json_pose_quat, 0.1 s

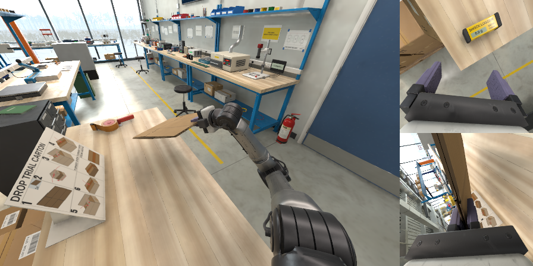R 370 -591 314, 83 -32 -46, -42 17 -89, 8. L 461 174 250, 6 -42 -91, -99 -14 0, 94. Base. Head -72 36. Camera 187 -83 645, 25 -77 -59, -95 -31 0
{"right": {"position": [0.370, -0.591, 0.314], "rotation": [0.295, -0.481, 0.705, -0.430], "gripper": 0.008}, "left": {"position": [0.461, 0.174, 0.250], "rotation": [0.141, 0.736, -0.641, 0.165], "gripper": 0.094}, "base": [0.000, 0.000, 0.000], "head": [-1.255, 0.628]}

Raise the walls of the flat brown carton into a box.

{"right": {"position": [0.359, -0.600, 0.315], "rotation": [0.295, -0.474, 0.705, -0.437], "gripper": 0.001}, "base": [0.003, 0.003, 0.012]}
